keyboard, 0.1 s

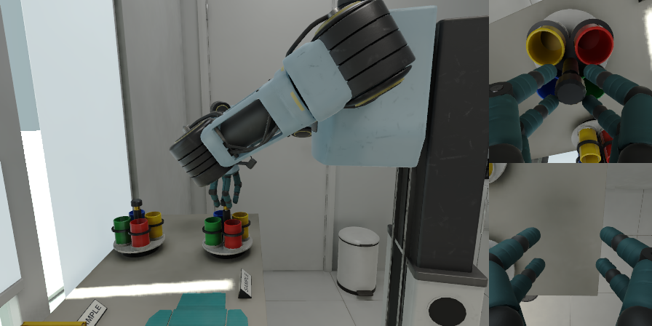R -146 218 1008, -29 96 0, 0 0 100, 57, tips 19 -37 131, 19 37 131, -19 36 131, -19 -36 131. L -57 259 791, 0 100 0, -36 0 -93, 25, tips 19 20 131, 19 -21 131, -19 -20 131, -19 21 131. Base. Camera 411, 0 19 98, 100 2 0

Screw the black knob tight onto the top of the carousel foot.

R> x1 L> e1 x9
